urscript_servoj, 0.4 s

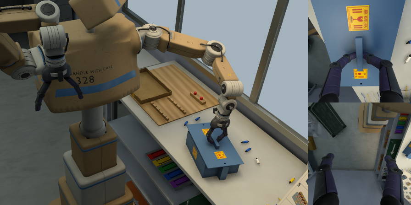R joints 154 31 -105 117 -84 57 82, 266 -221 511, 0 0 -100, 0 100 0, 126, tips 0 -74 146, 0 74 147. L joints 74 58 -93 77 -73 -2 1, 363 464 113, -5 -4 -100, 29 95 -5, 9, tips 0 13 145, 0 -13 146. Torso joints 645. Base. Camera 1201 -495 1222, -66 46 -59, 53 84 7
servoj([2.6872, 0.5352, -1.8249, 2.0427, -1.4678, 0.9941, 1.4342]) # right
rq_move(0) # right
set_thumb([0.000, -0.074, 0.146]) # right
set_index([0.000, 0.074, 0.147]) # right
servoj([1.2873, 1.0209, -1.6303, 1.3498, -1.2712, -0.0275, 0.0215]) # left
rq_move(236) # left
set_thumb([0.000, 0.013, 0.145]) # left
set_index([0.000, -0.013, 0.146]) # left
set_torso([0.645])
set_base([0.000, 0.000, 0.0000])

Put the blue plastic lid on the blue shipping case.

servoj([2.6867, 0.5342, -1.8248, 2.0421, -1.4676, 0.9941, 1.4346]) # right
servoj([1.2721, 1.0361, -1.6276, 1.3899, -1.2374, -0.0712, 0.0414]) # left
rq_move(255) # left
set_thumb([0.000, -0.010, 0.132]) # left
set_index([0.000, 0.023, 0.124]) # left
